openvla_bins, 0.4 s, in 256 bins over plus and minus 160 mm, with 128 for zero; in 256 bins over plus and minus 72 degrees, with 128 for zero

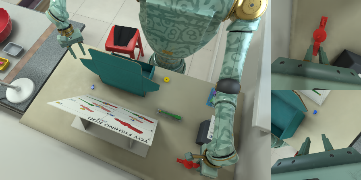R -300 -191 813, 18 66 73, -90 41 -15, 40. L 277 330 657, -2 62 78, 28 -75 60, 20. Base. Camera 1581, -4 -40 -92

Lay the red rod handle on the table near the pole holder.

128 128 128 128 128 128 92 108 92 145 128 128 128 0 128 128 128
